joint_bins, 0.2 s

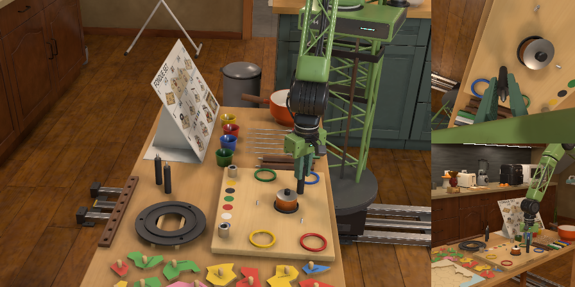R joints -10 63 92 0 26 -52, 923 154 76, 0 0 -100, 88 -48 0, 18. Torso joints 816. Base. Camera 2158 505 885, -78 -39 -49, -45 89 0

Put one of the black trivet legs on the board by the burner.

128 128 128 128 128 190 0 128 128 128 128
